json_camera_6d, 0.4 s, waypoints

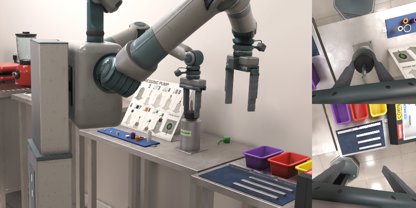R 288 0 1534, -3 98 19, 39 19 -90, 128. L 164 46 2059, -3 98 19, -63 -16 76, 60. Base. Camera 602, 3 -98 -19
{"right": {"position": [0.288, 0.000, 1.534], "rotation": [0.919, -0.049, 0.391, 0.393, 0.186, -0.901], "gripper": 0.128}, "left": {"position": [0.164, 0.046, 2.059], "rotation": [-0.778, 0.100, -0.621, -0.628, -0.163, 0.761], "gripper": 0.060}, "base": [0.000, 0.000, 0.000]}

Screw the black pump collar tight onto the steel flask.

{"right": {"position": [0.288, 0.000, 1.534], "rotation": [0.919, -0.050, 0.391, 0.393, 0.185, -0.901], "gripper": 0.128}, "left": {"position": [0.164, 0.047, 2.059], "rotation": [-0.915, -0.101, 0.390, 0.402, -0.162, 0.901], "gripper": 0.050}, "base": [0.000, 0.000, 0.000]}
